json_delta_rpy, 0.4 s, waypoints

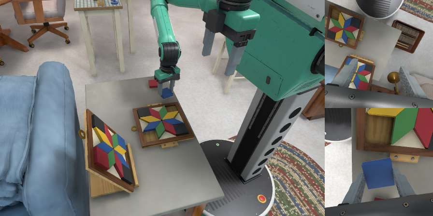R 313 -294 68, 1 -1 -100, 100 10 1, 53. L 391 78 464, 0 -1 -100, 0 100 -1, 79. Camera 712 411 724, -35 -63 -69, -90 44 5

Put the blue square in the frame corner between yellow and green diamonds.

{"right": {"position": {"x": 3.8, "y": 64.1, "z": -2.8}, "rotation": {"roll": 0.4, "pitch": 0.1, "yaw": -13.9}, "grip": 0.44}, "left": {"position": {"x": 0.4, "y": 0.1, "z": -0.4}}}
